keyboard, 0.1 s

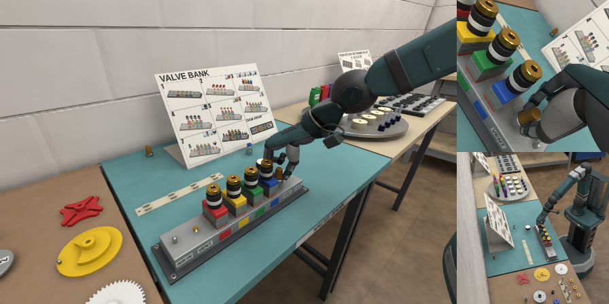R 117 297 433, 0 100 0, -85 0 53, 5, tips 9 33 125, 19 61 125, 6 45 69. Base. Camera 360, -1 47 88, 100 2 0

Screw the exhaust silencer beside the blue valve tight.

> x5
